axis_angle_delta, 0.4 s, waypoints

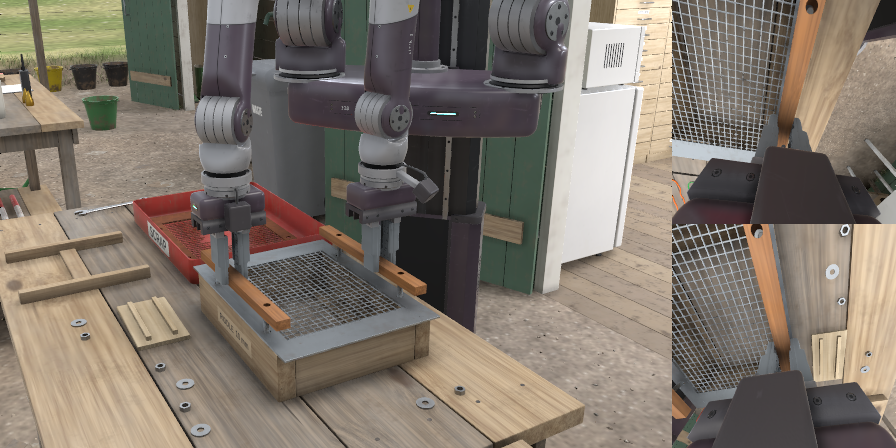R 437 -184 111, 2 0 -100, 73 -69 1, 19. L 330 12 110, 1 -1 -100, -73 69 -1, 19. Base. Camera 1300 238 532, -90 -27 -34, -29 96 0

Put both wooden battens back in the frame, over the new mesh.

right position: 0.1 -0.1 -0.5; rotation: -0.09 0.36 -0.93 1.1; gripper: 0.0
left position: 0.0 0.0 -0.4; rotation: -0.10 0.08 -0.99 1.0; gripper: 0.0
base: 0.0 0.0 0.0
